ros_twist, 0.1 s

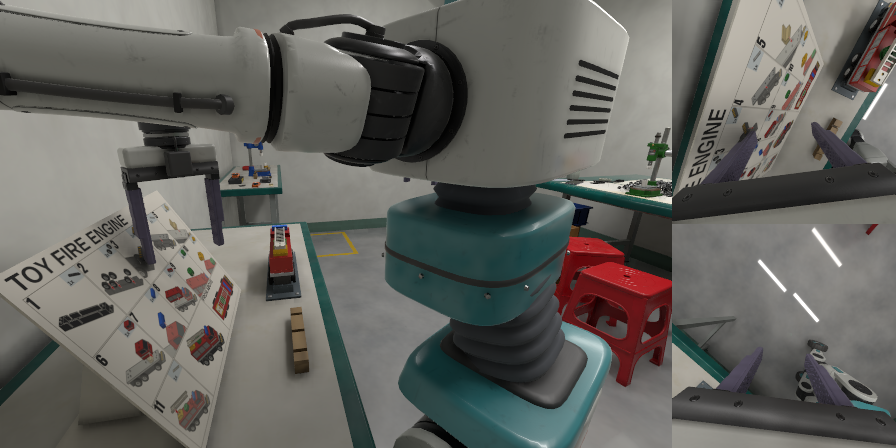R 379 -330 238, 0 0 -100, -99 -16 0, 77. L 379 330 202, -1 0 -100, 6 -100 0, 100. Base. Camera -163 450 395, 73 -61 -30, -64 -77 -1

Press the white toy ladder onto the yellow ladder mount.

right_twist: {linear: {x: 0.000, y: 0.000, z: 0.000}, angular: {x: 0.00, y: 0.00, z: 0.00}}
right_gripper: {position: 0.077}
left_twist: {linear: {x: -0.022, y: -0.037, z: 0.022}, angular: {x: 0.00, y: 0.00, z: 0.00}}
left_gripper: {position: 0.100}
cmd_vel: {linear: {x: 0.000, y: 0.000}, angular: {z: 0.00}}
